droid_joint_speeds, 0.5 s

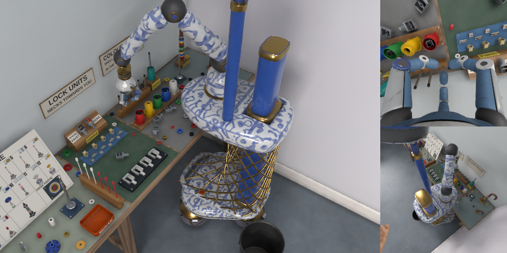R joints -47 33 -12 110 10 38 -16, 413 264 168, 1 0 -100, 72 70 1, 22, tips 0 -19 132, 16 10 133, -16 10 133. Torso joints 586. Base. Camera -554 1225 1376, 38 -58 -72, -84 -54 0

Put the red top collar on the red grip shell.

[0.00, 0.00, 0.00, 0.00, 0.00, 0.00, 0.00, 0.85, 0.000, 0.000, 0.000, 0.000, 0.000, 0.000, 0.000, 0.000, 0.000, 0.000, 0.070, 0.045, -0.087]
